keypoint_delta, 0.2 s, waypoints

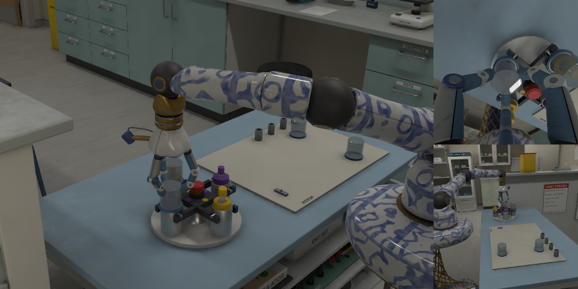R -85 629 1075, 1 100 1, 57 -1 82, 41, tips 0 -27 145, 25 15 146, -25 15 145. Base. Camera 764, 1 44 90, 100 -3 0

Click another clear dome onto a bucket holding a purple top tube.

R500512500508500512492500488t500531483i461475470m541478469 B500500499
